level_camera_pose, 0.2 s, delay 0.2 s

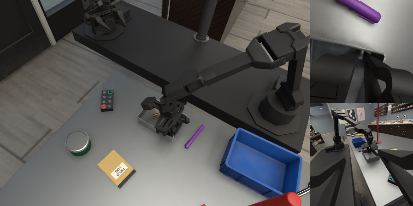R -124 457 667, 68 13 -73, -72 -11 -69, 66. L 95 673 332, 11 97 -22, -52 -13 -84, 8. Camera 690, 4 82 57, 100 -5 0
R469614417568513427428489431066 L524668333511597478448487416008

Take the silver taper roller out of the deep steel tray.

L523660335505598479458483411004
